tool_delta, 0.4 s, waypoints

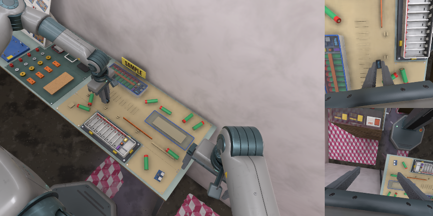R 185 646 169, 0 100 0, -80 0 60, 128. L -190 917 614, 0 100 0, -51 0 -86, 16. Base. Camera 949, 8 84 53, 100 -9 0

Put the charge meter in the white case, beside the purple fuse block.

R500500500 L583563457491500505493 B500500500
